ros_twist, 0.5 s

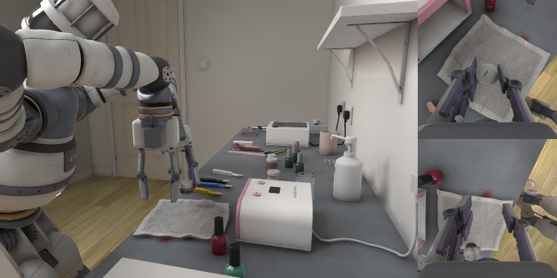R 347 -250 868, 0 0 -100, -100 7 0, 48. L 399 -111 836, 23 -57 -79, -93 -36 -1, 32. Camera 408 -841 1096, 7 98 -21, 100 -7 -2

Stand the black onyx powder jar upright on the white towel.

right_twist: {linear: {x: 0.000, y: 0.000, z: 0.000}, angular: {x: 0.00, y: 0.00, z: 0.00}}
right_gripper: {position: 0.048}
left_twist: {linear: {x: -0.033, y: -0.047, z: -0.083}, angular: {x: 0.00, y: 0.00, z: -0.06}}
left_gripper: {position: 0.022}
